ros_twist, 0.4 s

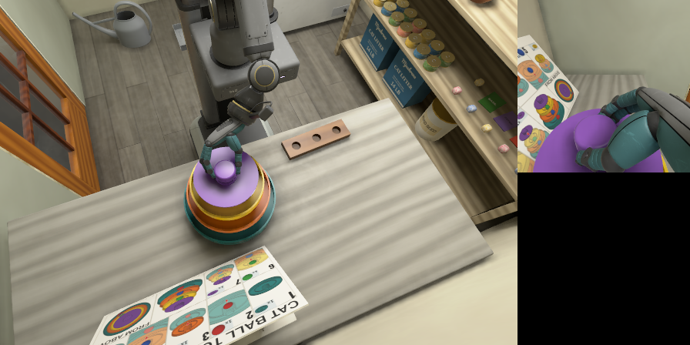R 495 -166 1002, 72 -15 -68, -22 -97 -2, 39, tips 16 13 105, 20 64 105, 5 65 105. Base. Camera 760 -206 1598, -36 17 -92, 36 93 3

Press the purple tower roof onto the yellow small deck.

twist: {linear: {x: 0.001, y: 0.000, z: 0.029}, angular: {x: 0.00, y: 0.00, z: 0.00}}
gripper: {position: 0.044}
thumb: {thumb_x: 0.001, thumb_y: -0.069, thumb_z: 0.014}
index: {index_x: 0.006, index_y: 0.046, index_z: 0.010}
middle: {middle_x: 0.003, middle_y: 0.031, middle_z: 0.005}
cmd_vel: {linear: {x: 0.000, y: 0.000}, angular: {z: 0.000}}
